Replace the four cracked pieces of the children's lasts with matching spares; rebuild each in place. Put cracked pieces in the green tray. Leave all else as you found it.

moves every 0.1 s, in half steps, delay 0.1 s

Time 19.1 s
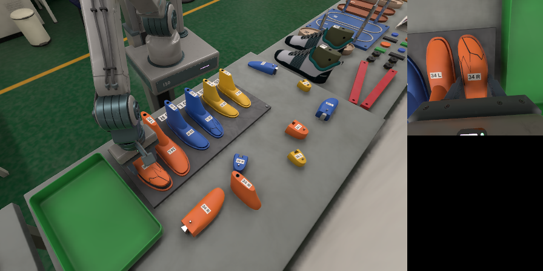C554 R455630321499600501429500430057e449520390

R469452481
R441468464
R418486451500498500500
R406506444
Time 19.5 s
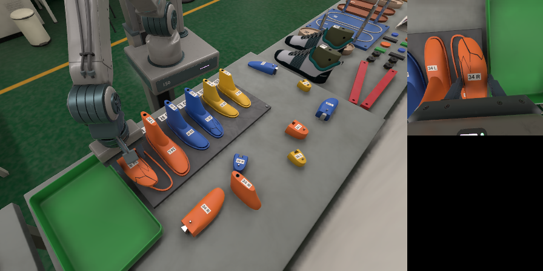C554 R447622316499600501429500430057e446519391

R404514443
R405518446498498499500
R405522446
R407528447
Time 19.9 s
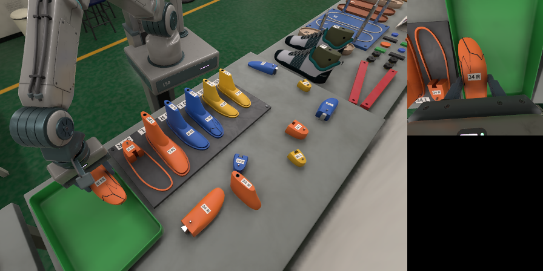C554 R427625304500600501430500429057e437528384

R411532448500498500500
R419540454
R433546461
R462542477
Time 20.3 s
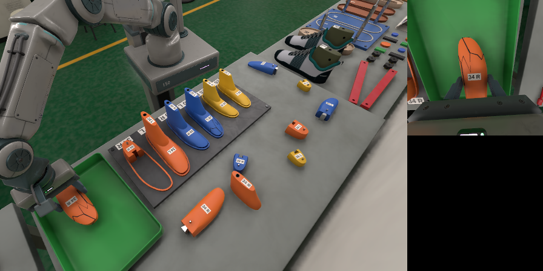C554 R409633294500600501431501428057e428544376

R487532490
R500516500
R500506500498500499513
hold
